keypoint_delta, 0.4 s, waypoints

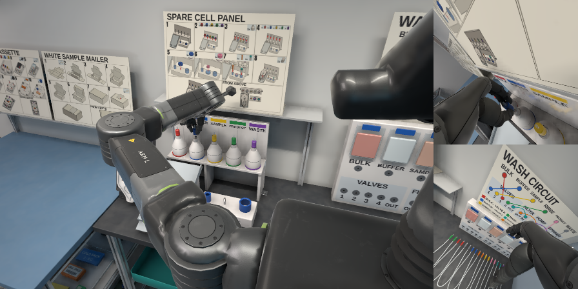R 546 222 509, 0 100 0, 32 0 95, 96, tips 15 -12 123, 21 106 124, 4 106 125, -13 107 122, -28 104 102. L -88 488 878, -4 98 17, 63 16 -76, 9, tips 15 -33 124, 23 -57 125, 6 -56 126, -10 -43 56, -22 -42 51. Base. Camera 1567, -1 53 85, 100 2 0

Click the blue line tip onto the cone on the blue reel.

R500500500501500500501500500 L501502501493498509504500496t501490497i499505498m500506498r500500500l500500500 B500499500
